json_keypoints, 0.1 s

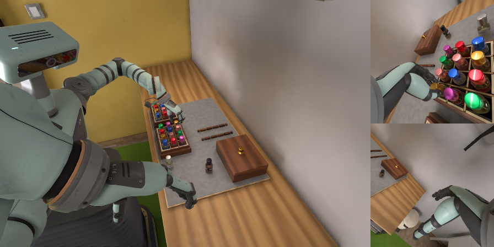R 336 -408 419, 0 0 -100, 100 0 0, 81, tips 13 -10 103, 18 89 104, 3 90 105. L 473 171 87, -1 0 -100, -79 61 1, 16, tips 12 -24 105, 18 -53 106, 3 -53 105. Base. Camera 360 -557 685, 16 75 -64, 96 -27 -7
{"right": {"points": [336.0, -407.7, 539.1, 285.7, -407.6, 419.1, 386.3, -407.5, 419.1], "thumb": [12.6, -10.3, 103.3], "index": [17.8, 89.0, 104.3], "middle": [3.4, 89.6, 105.3]}, "left": {"points": [475.3, 170.4, 207.4, 459.1, 181.8, 87.7, 487.9, 159.8, 87.2], "thumb": [12.1, -24.1, 104.8], "index": [17.8, -52.6, 105.8], "middle": [3.1, -53.2, 105.1]}, "base": [0.0, 0.0, 0.000]}

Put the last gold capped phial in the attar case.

{"right": {"points": [336.1, -407.7, 539.1, 285.8, -407.6, 419.1, 386.4, -407.5, 419.0]}, "left": {"points": [475.3, 170.4, 206.9, 458.3, 182.5, 87.2, 488.7, 159.3, 86.7], "thumb": [12.2, -22.6, 104.8], "index": [17.8, -54.1, 105.8], "middle": [3.1, -54.7, 105.2]}, "base": [0.0, -0.2, 0.000]}
